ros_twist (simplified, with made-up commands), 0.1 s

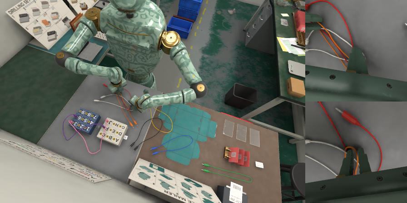R 361 7 19, 0 -1 -100, -89 46 0, 12. L 417 130 17, -11 -51 -85, 18 83 -52, 0. Base. Camera 760 351 875, -44 -11 -89, -36 93 6

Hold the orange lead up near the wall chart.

right_twist: {linear: {x: 0.000, y: 0.000, z: 0.000}, angular: {x: 0.00, y: 0.00, z: 0.00}}
right_gripper: {position: 0.000}
left_twist: {linear: {x: 0.000, y: 0.000, z: 0.000}, angular: {x: 0.00, y: 0.00, z: 0.00}}
left_gripper: {position: 0.000}
cmd_vel: {linear: {x: 0.000, y: 0.000}, angular: {z: 0.00}}
